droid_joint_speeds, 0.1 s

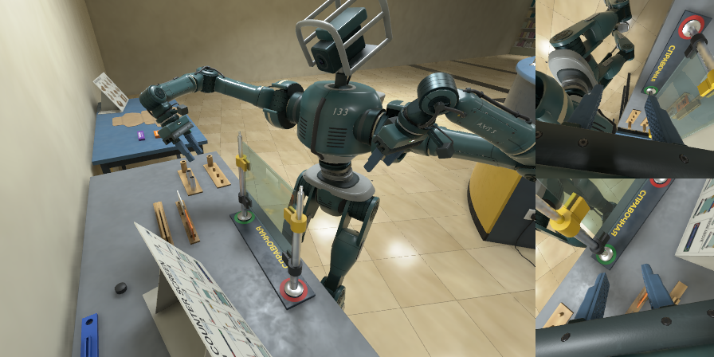R joints 121 60 -118 88 137 -91 89, 431 -282 326, -25 48 -84, 90 44 -1, 44. L joints 127 82 -90 130 141 -100 -50, 237 243 404, -16 -40 -90, 94 -35 -1, 56. Torso joints 426. Base. Camera 862 435 721, -63 -57 -52, -67 74 0

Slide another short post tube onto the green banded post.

[-0.34, 0.07, -0.04, -0.40, -0.26, -0.34, -0.91, 0.60, -0.01, 0.00, -0.01, -0.01, -0.01, 0.00, -0.01, 0.49, 0.000, 0.000, 0.000, 0.00]
